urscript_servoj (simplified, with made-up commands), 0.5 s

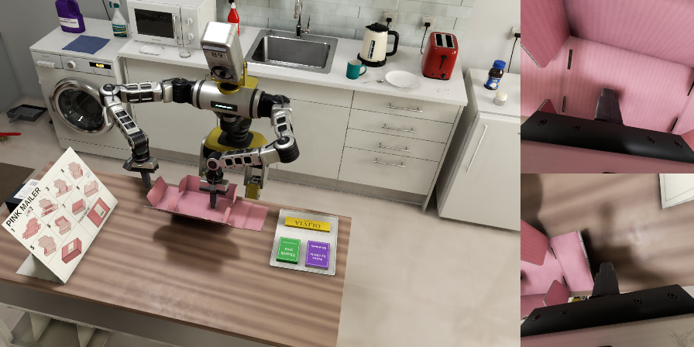R joints 99 62 -108 115 -92 68 52, 418 -236 62, 14 14 -98, 2 -99 -14, 0. L joints 93 23 -110 109 -105 71 90, 410 50 16, 19 0 -98, 2 -100 0, 0. Torso joints 430. Base. Camera 1682 557 1373, -73 -18 -65, -26 96 3
right: servoj([1.7199, 1.0876, -1.8809, 2.0145, -1.6094, 1.1893, 0.9140])
right: rq_move(255)
left: servoj([1.6278, 0.3980, -1.9169, 1.8955, -1.8284, 1.2403, 1.5788])
left: rq_move(255)
set_torso([0.430])
set_base([0.000, 0.000, 0.0000])

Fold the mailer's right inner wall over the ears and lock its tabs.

right: servoj([1.5182, 1.2040, -1.8399, 1.8954, -1.3338, 0.8767, 0.5508])
right: rq_move(254)
left: servoj([1.6059, 0.3930, -1.9329, 1.8787, -1.8478, 1.2207, 1.5773])
left: rq_move(253)
set_torso([0.429])
